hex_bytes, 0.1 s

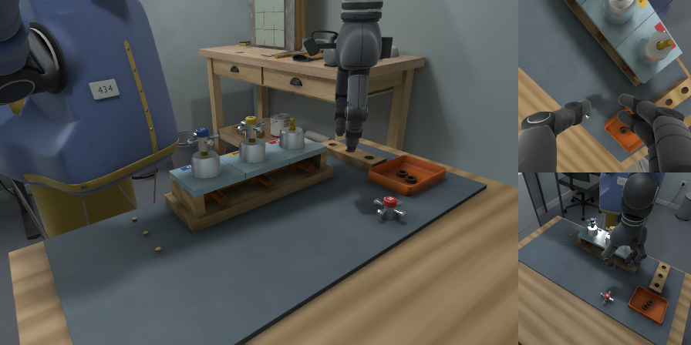R 153 202 585, -1 100 0, 16 0 99, 44, tips 0 -34 176, 15 33 178, -15 33 178. Camera 1165, -1 43 90, 100 3 0

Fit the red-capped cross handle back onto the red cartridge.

73E761893800800800B128007DC80E80082D80880081C80D
